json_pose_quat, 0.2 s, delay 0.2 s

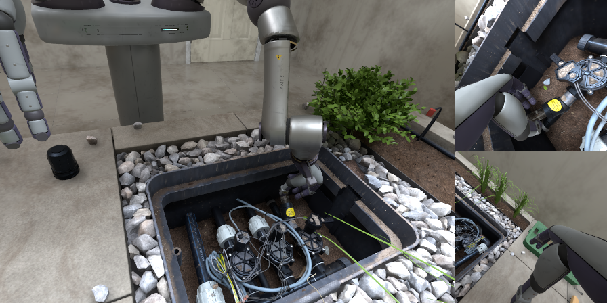R 558 -239 816, 0 0 -100, 100 0 0, 106, tips 16 -12 136, 28 115 137, 6 116 138, -18 116 134. L 587 270 445, -26 -22 -94, -23 -93 28, 36, tips 16 -25 136, 25 -78 138, 5 -78 138, -11 -31 88. Camera 875 -184 967, -63 45 -63, 50 86 11
{"right": {"position": [0.558, -0.239, 0.816], "rotation": [0.001, 0.707, 0.707, 0.000], "gripper": 0.106, "thumb": [0.016, -0.012, 0.136], "index": [0.028, 0.115, 0.137], "middle": [0.006, 0.116, 0.138], "ring": [-0.018, 0.116, 0.134]}, "left": {"position": [0.587, 0.270, 0.445], "rotation": [0.126, 0.976, -0.131, -0.117], "gripper": 0.036, "thumb": [0.016, -0.025, 0.136], "index": [0.025, -0.078, 0.138], "middle": [0.005, -0.078, 0.138], "ring": [-0.011, -0.031, 0.088]}}

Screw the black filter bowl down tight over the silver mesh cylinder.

{"left": {"position": [0.577, 0.270, 0.423], "gripper": 0.032, "thumb": [0.016, -0.029, 0.136], "index": [0.025, -0.077, 0.138], "middle": [0.005, -0.076, 0.137], "ring": [-0.011, -0.030, 0.088]}}
